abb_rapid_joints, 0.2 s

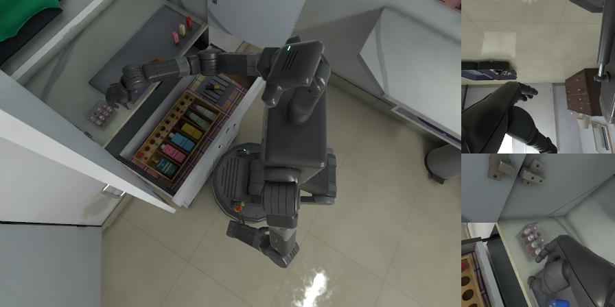R joints 63 18 -46 71 33 -72 25, 666 -124 823, 0 0 -100, 99 16 0, 17, tips 15 24 125, 15 69 126, 7 44 74, -10 40 66, -21 40 59. L joints -15 29 -29 70 38 -115 42, -105 310 556, -92 -21 34, 40 -45 80, 96, tips 15 12 123, 21 -106 124, 4 -106 125, -13 -107 122, -28 -104 102. Torso joints 231. Base. Camera 221 334 1815, -4 -30 -95, -99 -11 7
T_ROB_R: MoveAbsJ [63.4,18.1,-46.4,70.6,33.2,-71.7,25.3], vmax, fine, tool0;
T_ROB_R: g_MoveTo 17.1;
T_ROB_R: Set_thumb [14.6,24.3,124.6];
T_ROB_R: Set_index [14.9,69.2,125.9];
T_ROB_R: Set_middle [6.5,43.6,73.8];
T_ROB_R: Set_ring [-9.6,40.4,65.9];
T_ROB_R: Set_little [-21.5,39.6,59.3];
T_ROB_L: MoveAbsJ [-15.5,29.2,-28.8,70.2,37.9,-115.2,41.6], vmax, fine, tool0;
T_ROB_L: g_MoveTo 96.0;
T_ROB_L: Set_thumb [15.1,12.0,123.1];
T_ROB_L: Set_index [21.1,-105.7,124.2];
T_ROB_L: Set_middle [4.0,-106.2,125.3];
T_ROB_L: Set_ring [-12.5,-106.9,121.6];
T_ROB_L: Set_little [-28.1,-104.4,102.2];
Set_torso [230.7];
Set_base [0.0,0.0,0.0];

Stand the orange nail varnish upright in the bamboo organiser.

T_ROB_R: MoveAbsJ [64.8,21.3,-44.0,67.3,37.1,-70.2,19.2], vmax, fine, tool0;
T_ROB_R: g_MoveTo 17.2;
T_ROB_R: Set_thumb [14.8,23.8,124.6];
T_ROB_R: Set_index [14.8,69.0,125.8];
T_ROB_R: Set_middle [6.5,43.7,73.8];
T_ROB_R: Set_ring [-9.6,40.5,66.1];
T_ROB_R: Set_little [-21.3,39.5,59.0];
